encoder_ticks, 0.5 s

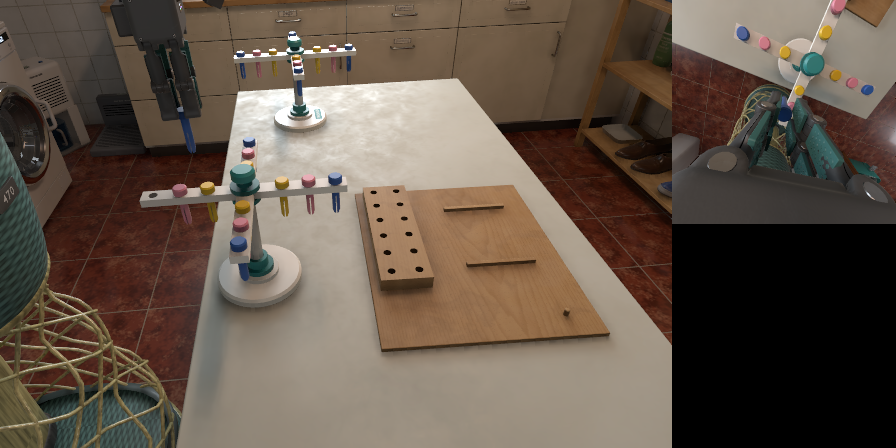R joints 145 26 64 126 -47 -67 76, 466 27 313, 1 0 -100, 8 -100 0, 17. Torso joints 589. Base. Camera 624 -602 573, 6 78 -62, 99 -10 -2
3697,2338,2781,3486,1510,1282,2912,17,589,0,0,2048

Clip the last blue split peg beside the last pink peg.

3732,2356,2758,3593,1505,1345,3008,0,589,0,0,2048
